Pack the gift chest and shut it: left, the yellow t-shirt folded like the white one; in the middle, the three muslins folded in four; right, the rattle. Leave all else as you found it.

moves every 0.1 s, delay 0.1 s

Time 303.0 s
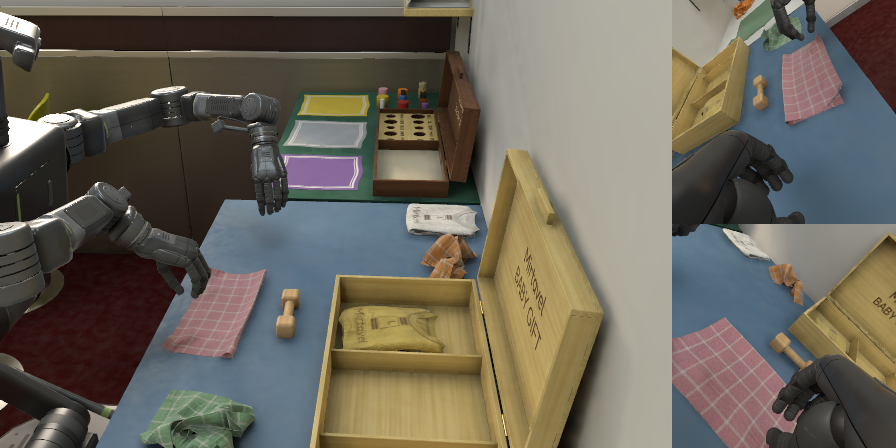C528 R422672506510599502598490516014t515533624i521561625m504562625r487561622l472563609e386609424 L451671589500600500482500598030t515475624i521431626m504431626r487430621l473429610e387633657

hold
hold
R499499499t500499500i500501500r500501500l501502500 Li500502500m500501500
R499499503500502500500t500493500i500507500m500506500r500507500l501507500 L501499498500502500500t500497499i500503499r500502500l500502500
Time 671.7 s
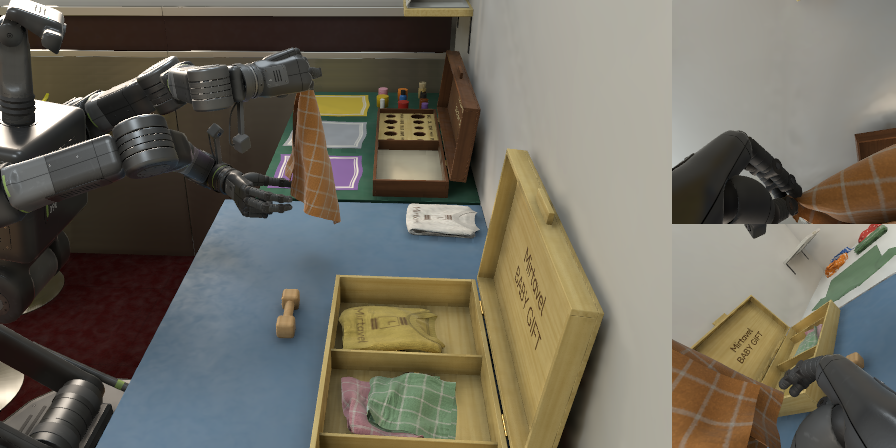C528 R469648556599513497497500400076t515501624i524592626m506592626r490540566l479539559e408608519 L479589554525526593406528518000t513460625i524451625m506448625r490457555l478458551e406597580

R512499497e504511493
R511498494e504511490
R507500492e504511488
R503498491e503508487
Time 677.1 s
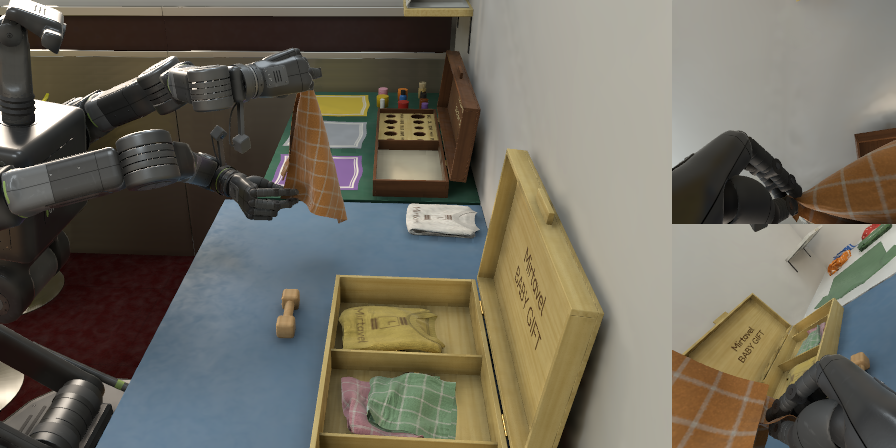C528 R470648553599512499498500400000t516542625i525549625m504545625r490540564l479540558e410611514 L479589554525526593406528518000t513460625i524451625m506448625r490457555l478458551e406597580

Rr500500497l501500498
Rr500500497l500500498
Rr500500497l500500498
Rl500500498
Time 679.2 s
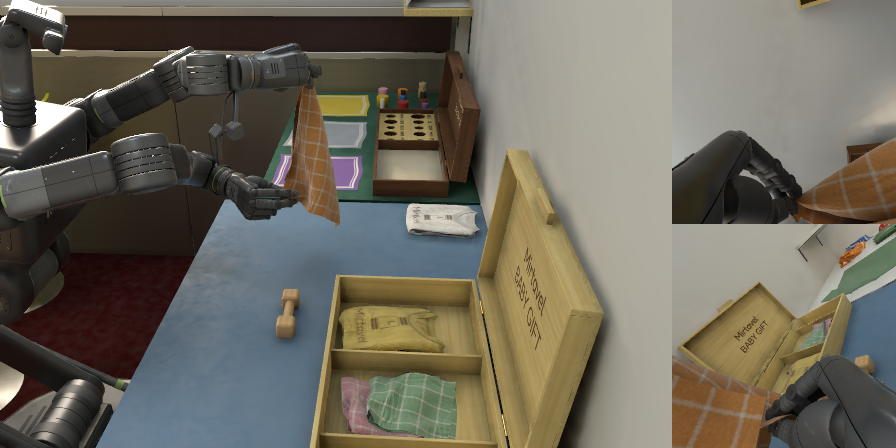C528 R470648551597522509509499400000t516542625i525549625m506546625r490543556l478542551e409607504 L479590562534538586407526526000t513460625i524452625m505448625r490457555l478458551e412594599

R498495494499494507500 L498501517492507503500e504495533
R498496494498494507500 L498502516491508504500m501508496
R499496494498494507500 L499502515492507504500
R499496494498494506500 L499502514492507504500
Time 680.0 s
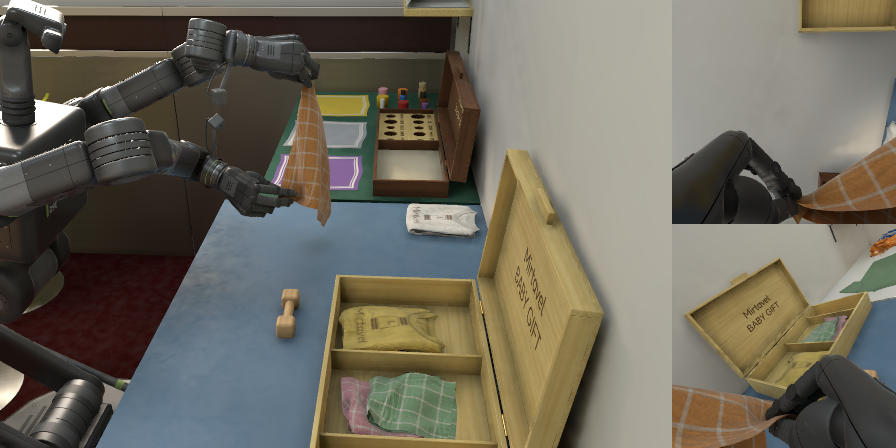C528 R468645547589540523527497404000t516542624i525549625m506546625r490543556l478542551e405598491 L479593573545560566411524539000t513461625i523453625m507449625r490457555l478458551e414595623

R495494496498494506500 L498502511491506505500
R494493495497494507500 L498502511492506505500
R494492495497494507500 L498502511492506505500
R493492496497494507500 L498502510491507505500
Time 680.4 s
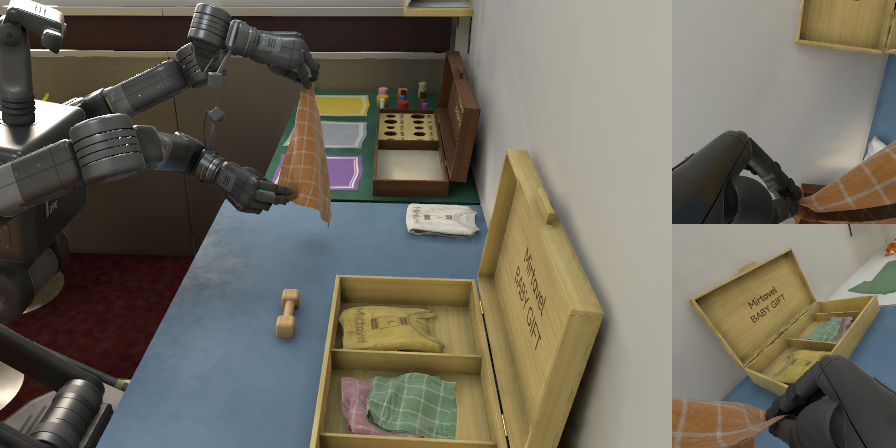C528 R467643545582549529535497406000t516543624i525549625m506546625r490543556l478542551e401594485 L479595578546571553413523544000t513461625i523453625m507449625r490457555l478458551e415599631

R492492497496495507500 L498502510491507505500
R492492497496495506500 L498503510492506506500
R492492497496495506500 L498503509492506506500
R491491497496495507500 L498503508492506506500e498506516
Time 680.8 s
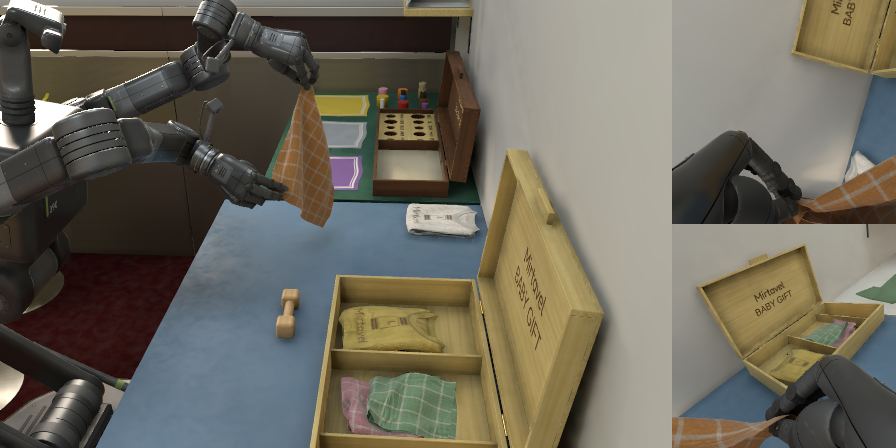C528 R464641544575557532542496409000t516543624i525549625m506546625r490543556l478542551e399592481 L478597581545579541416523549000t513461625i523453625m507449625r490457555l478458551e415602637

R491491497496496507500 L498503508492506506500e498505514
R490491498496496506500 L497504508493506506500
R490491499496497506500 L497504508493506506500
R490491500496497506500 L498504508493506506500
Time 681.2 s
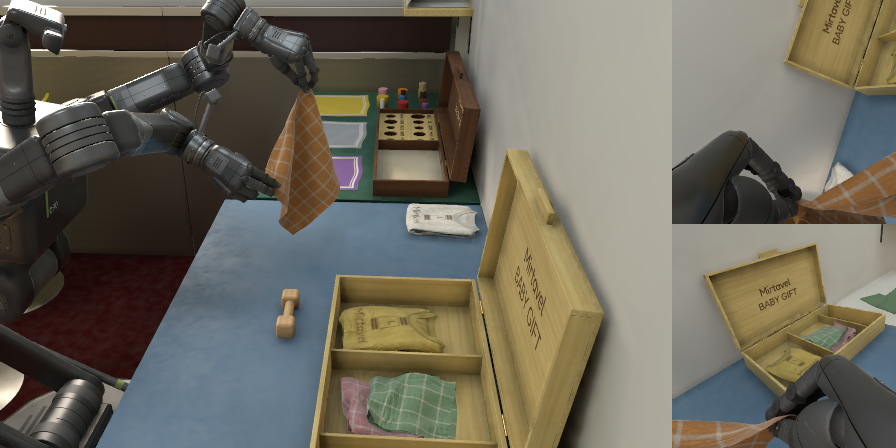C528 R459638543566567533549495413000t516543624i525549625m506546625r490543556l478542551e395587477 L477599584540588526419521554000t513462625i523453624m507449625r490457555l478458551e414606645

R490491500495498506500 L498504506493506506500
R489491501495499506500 L498505506493506506500
R488491502495499506500 L498505506493507507500
R487491503495499507500 L498506506494507507500
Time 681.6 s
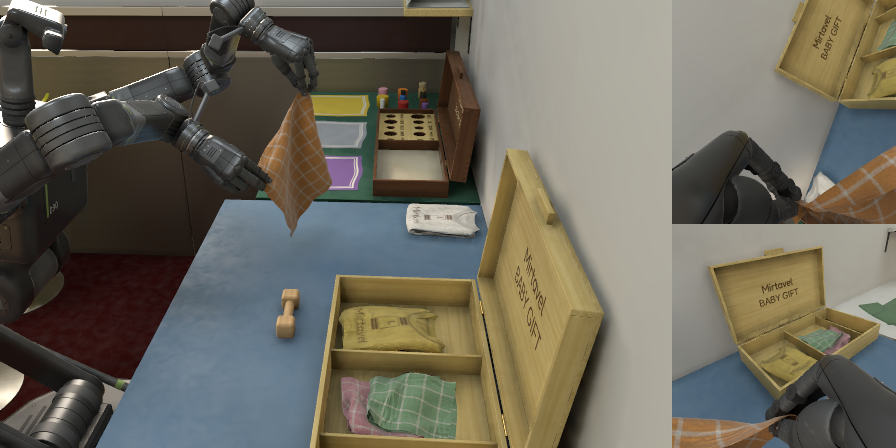C528 R455635543559575530551493414000t516543624i525549625m506546625r490543556l478542551e393584478 L477602586534593514422520559000t513462625i523453624m507449625r490457555l478458551e413610649

R485490503494499507500 L497507506494507507500
R484490503494499506500 L497507505494507508500
R483490504495498506500e494489506 L498507505495507508500
R482490505495499506500 L498508504495507508500
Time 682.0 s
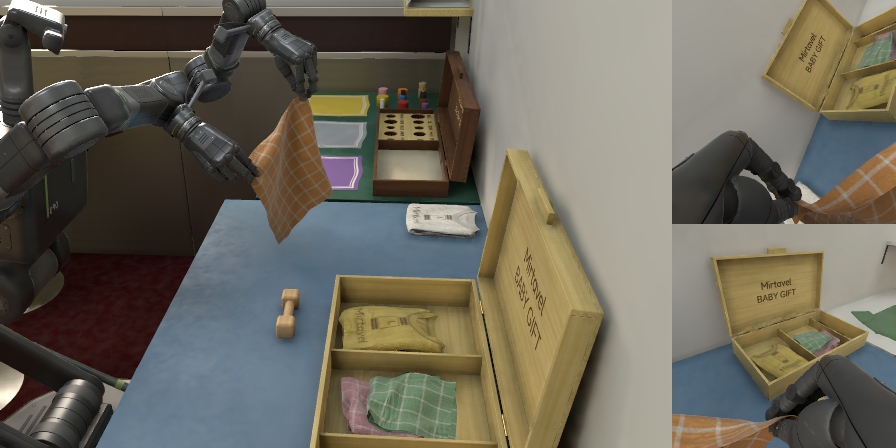C528 R449632545552582524553491416000t516543624i525549625m506546625r490543556l478542551e391580481 L476605589524597502426517566000t513462625i523453624m507449625r490457555l478458551e413614651

R481490505495499506500 L497508504495507508500
R481490505495499506500 L497509504495507508500
R480491506495499506500 L497509503496507507500
R479491506495499507500 L497509502496507507500
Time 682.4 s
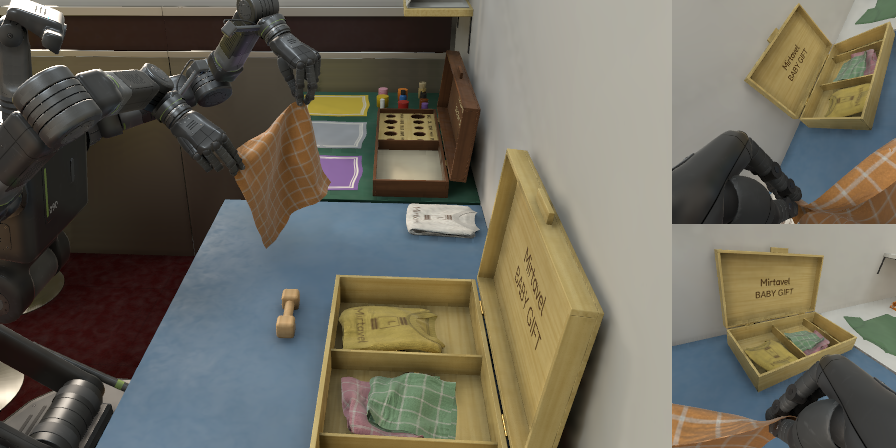C528 R441628547544588519555490417000t516543624i525549625m506546625r490543556l478542551e388576484 L475610590513599493432514572000t512462625i523453624m507449626r490457555l478458551e413617652

R479492506496500507500 L496509502496508507500
R479492507497500507500 L495510501496508508500
R479492510496501506500 L495510500496508507500
R477492513496502506500e495489520 L494510500496508507500
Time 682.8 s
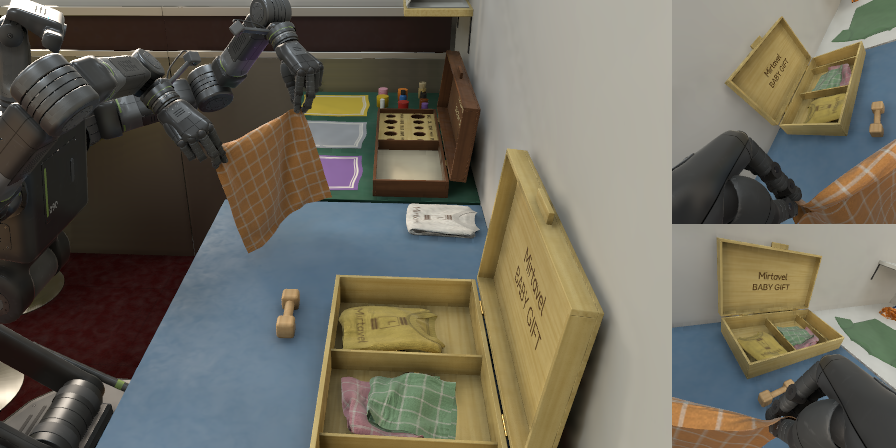C528 R433626549536592514557490418000t516543624i525549625m506546625r490543556l478542551e387573487 L473613591502599487438512578000t512462625i523454624m507449626r490457555l478458551e414620652

R476493516496502506500e488483526 L493511500496508507500
R476493518496503506500e486482527 L493511500497508507500
R477494517497503505500e491489526 L493510500497507506500
R481495514497503504500e496495521 L494508499497506505500
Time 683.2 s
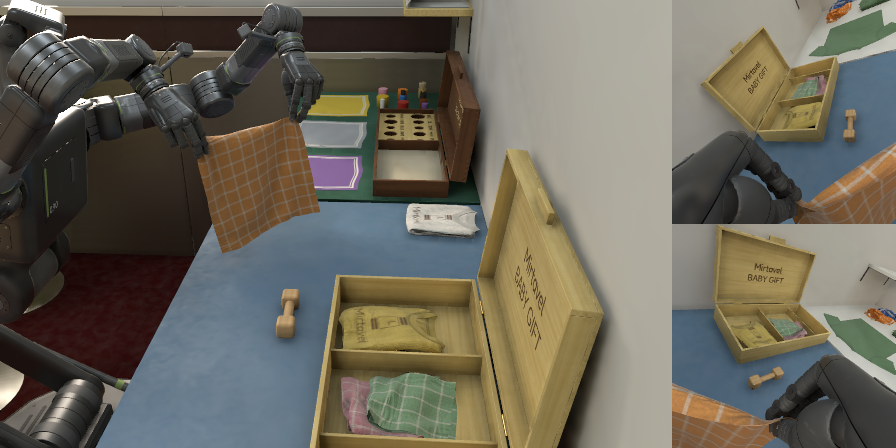C528 R422623557528596507554490417000t516543624i525549625m506546625r490543556l478542551e382566500 L470619591489598482448510585000t512462625i523454624m507449626r490457555l478458551e414624651

R486497509498502503500e498498515 L495507498498505504500
R490498506499501503500 L496503498
R494498503 L498501499500501501500
hold
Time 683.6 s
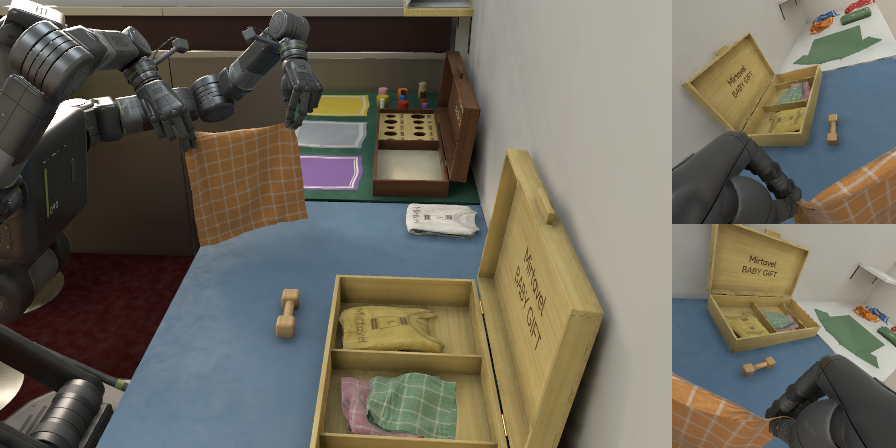C528 R417622561523597503553490415000t516543624i525549625m506546625r490543556l478542551e381565504 L468622591484597480452510587000t512462625i523454624m507449626r490457555l478458551e415626651

R498499499 L499499499
hold
hold
hold
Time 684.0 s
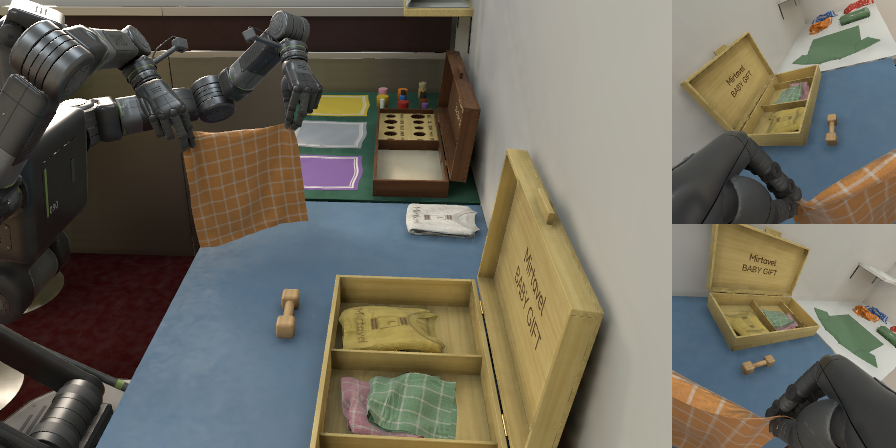C528 R417622561523597504553490416000t516543624i525549625m506546625r490543556l478542551e381565504 L468622591483596480452510587000t512462625i523454624m507449626r490457555l478458551e415626651

R499499498 L499498498
hold
hold
hold
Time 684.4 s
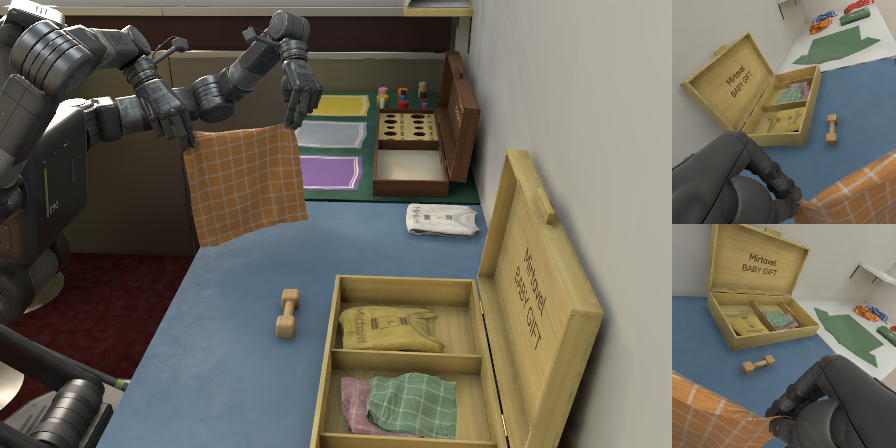C528 R417622561523597504553490416000t516543624i525549625m506546625r490543556l478542551e381565504 L468622591483596480452510587000t512462625i523454624m507449626r490457555l478458551e415626651

hold
hold
hold
hold
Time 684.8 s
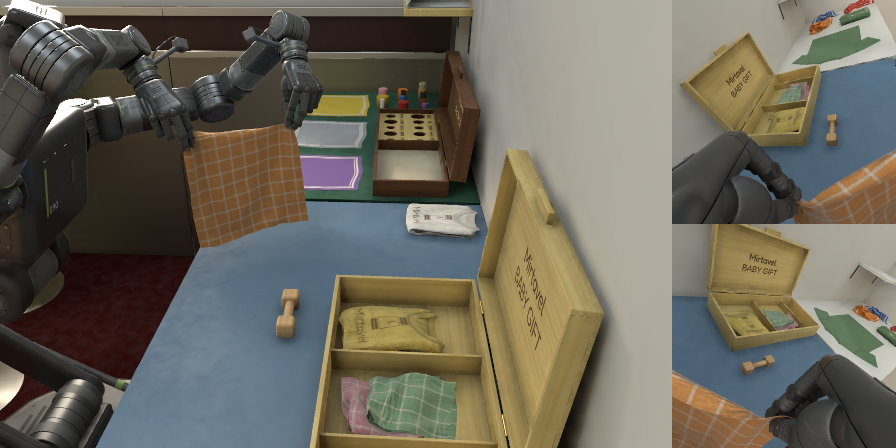C528 R417622561523597504553490416000t516543624i525549625m506546625r490543556l478542551e381565504 L468622591483596480452510587000t512462625i523454624m507449626r490457555l478458551e415626651

hold
hold
hold
hold
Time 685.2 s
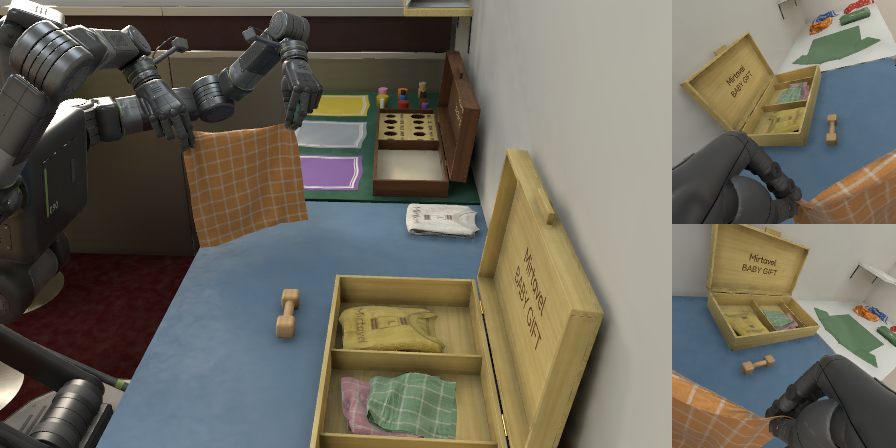C528 R417622561523597504553490416000t516543624i525549625m506546625r490543556l478542551e381565504 L468622591483596480452510587000t512462625i523454624m507449626r490457555l478458551e415626651

hold
R498500498 L499500499
R498502498 L499503498500501500500
R499506497 L499508498
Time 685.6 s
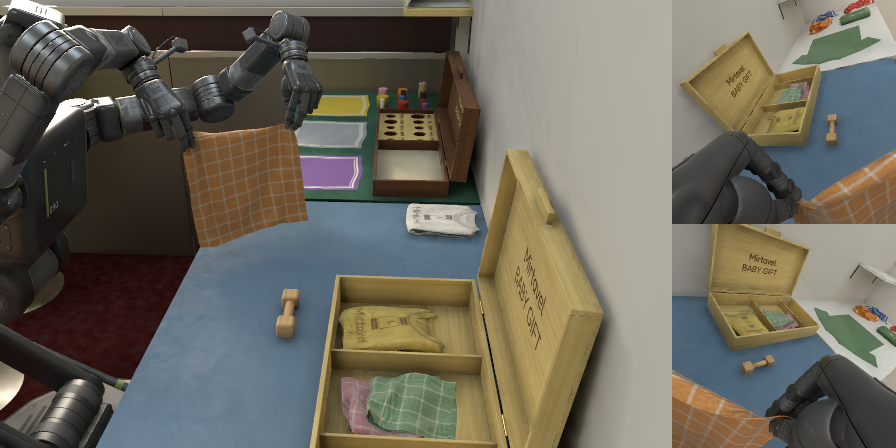C528 R417622561523597504553490416000t516543624i525549625m506546625r490543556l478542551e381565504 L468622591483596480452510587000t512462625i523454624m507449626r490457555l478458551e415626651

R500511496 L501514496
R501515493499500499500 L503518494
R504518487 L506522488499500500500
R508521481498500499500 L509522481498500499500
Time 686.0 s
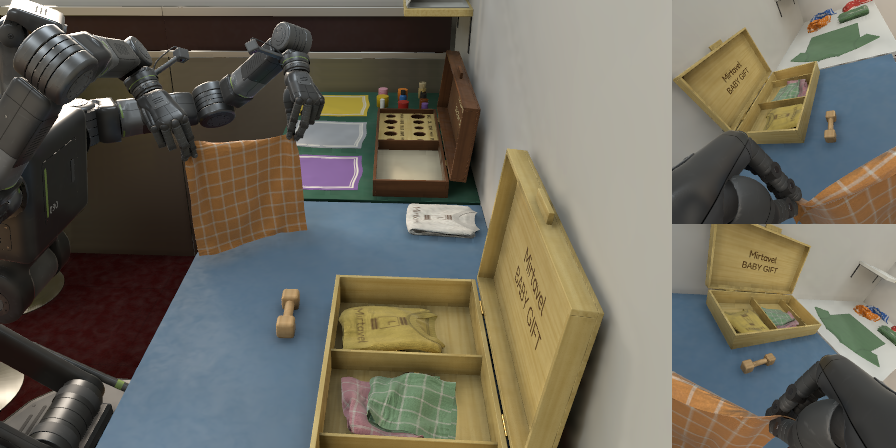C528 R418629558524597503553489416000t516543624i525549625m506546625r490543556l478542551e384567503 L470630588483596479453510588000t512462625i523453624m507449626r490457555l478458551e415631651

R511518475498501499500 L512518476498500498500
R513513473497500498500 L513513474497500498500
R513510472497500498500 L514510474496500498500
R514510472496500497500e501503484 L514509473496500497500
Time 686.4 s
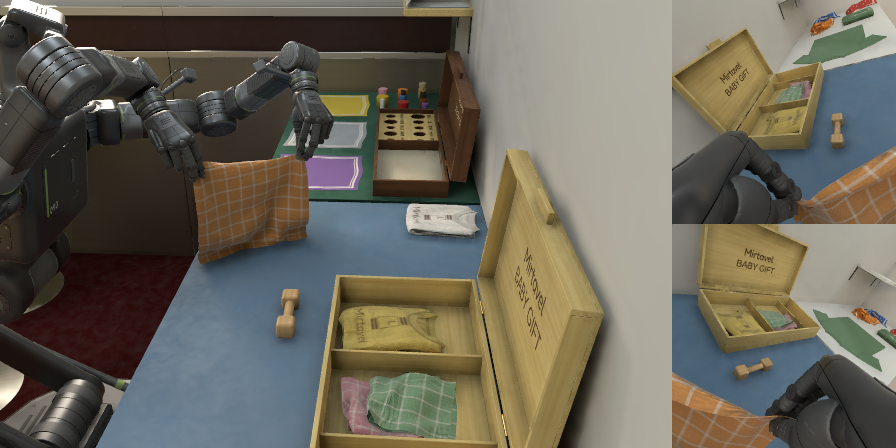C528 R423635549526597499552485416000t516543624i525549625m506546625r490543556l478542551e386570498 L475636579484596476453514587000t512462625i523453624m507449626r490457555l478458551e417634646

R514511472495500497500 L514511474496500497500
R513513473495500497500 L513514475495500497500
R512517475495500497500 L512516477495500497500
R512519476495500497500 L512517477495500497500
